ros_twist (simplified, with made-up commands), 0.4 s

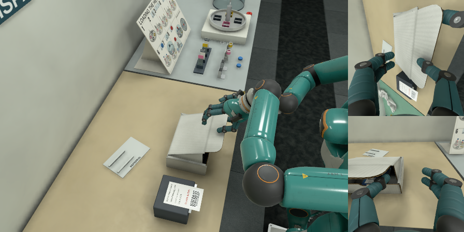R 493 -132 110, 93 6 -36, 7 -100 2, 68, tips 0 -44 146, 12 42 146, -12 42 147. L 507 2 170, 58 0 -81, -81 -1 -58, 47, tips 0 32 145, 12 -32 147, -12 -32 147. Base. Camera 458 647 925, 19 -64 -75, -96 -28 0

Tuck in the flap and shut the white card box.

right_twist: {linear: {x: 0.125, y: -0.087, z: -0.009}, angular: {x: 0.03, y: 0.48, z: 0.22}}
right_gripper: {position: 0.070}
right_thumb: {thumb_x: 0.000, thumb_y: 0.000, thumb_z: 0.000}
right_index: {index_x: 0.000, index_y: 0.000, index_z: 0.000}
right_middle: {middle_x: 0.000, middle_y: 0.000, middle_z: 0.000}
left_twist: {linear: {x: -0.011, y: -0.010, z: -0.021}, angular: {x: 0.00, y: 0.00, z: 0.00}}
left_gripper: {position: 0.050}
left_thumb: {thumb_x: 0.000, thumb_y: 0.000, thumb_z: 0.000}
left_index: {index_x: 0.000, index_y: 0.000, index_z: 0.000}
left_middle: {middle_x: 0.000, middle_y: 0.000, middle_z: 0.000}
cmd_vel: {linear: {x: 0.000, y: 0.000}, angular: {z: 0.000}}
